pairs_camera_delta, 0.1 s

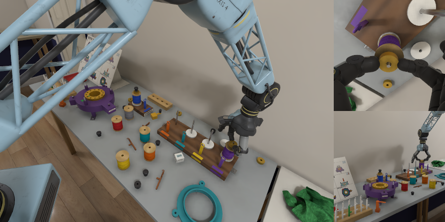R 285 144 705, -7 78 62, 2 -62 78, 28, tips 0 -28 158, 30 95 176, 0 23 160, -30 95 176. Base. Camera 645, 8 -77 -63

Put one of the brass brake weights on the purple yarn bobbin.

position x=-1 y=+5 z=+3 grip=-15 thumb thumb_x=+0 thumb_y=+3 thumb_z=-1 middle middle_x=+0 middle_y=-6 middle_z=-2 ring ring_x=+0 ring_y=+0 ring_z=+0 | base forward=+0 left=+0 turn_left=+0.0
